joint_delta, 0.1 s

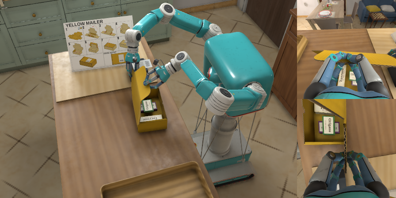R joints 116 47 -95 69 -50 66 -90, 592 -92 161, 17 42 -89, 68 -71 -21, 0, tips 0 -8 122, 6 0 123, 0 6 123, -8 0 122. L joints 119 52 -80 110 -120 82 43, 557 97 263, 87 0 -49, 35 -71 61, 2, tips 0 5 123, 6 0 123, 0 -11 120, -12 0 120. Torso joints 325. Base. Camera 792 1161 1329, -15 -66 -73, -97 24 -2

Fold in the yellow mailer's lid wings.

R500499502495504503498499t500525479i462502461m500462459r538502463 L472492452600313540624498t501472476i464502462m501529476r529503476 B500500500
